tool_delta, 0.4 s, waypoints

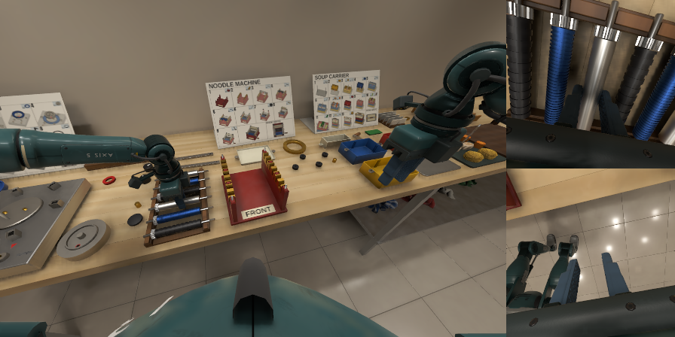R 309 263 264, -1 100 -1, 96 1 26, 32. L -236 456 342, 0 100 -1, -27 1 96, 24. Base. Head 0 42. Camera 487, 0 67 74, 100 0 0

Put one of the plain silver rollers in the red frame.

R500500500 L494500389497500499476 B500500500
